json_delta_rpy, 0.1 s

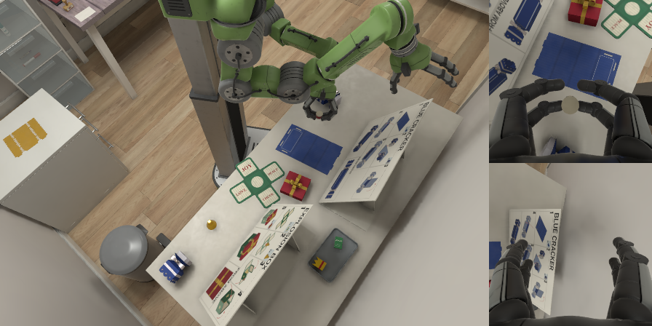R 571 -141 428, 57 7 -82, 81 -17 56, 126, tips 18 -74 147, 18 74 147, -18 74 147, -18 -74 147. L 316 -91 107, 1 -51 -86, -100 1 -2, 16, tips 18 16 131, 18 -16 131, -18 -17 131, -18 17 131. Base. Camera 292 -819 1183, -18 41 -90, 97 23 -9

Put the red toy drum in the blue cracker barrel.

{"left": {"position": {"x": -20.6, "y": -8.7, "z": -10.9}, "rotation": {"roll": -0.1, "pitch": 0.2, "yaw": -2.9}, "ring": {"ring_x": 0.0, "ring_y": -1.0, "ring_z": -0.1}}}
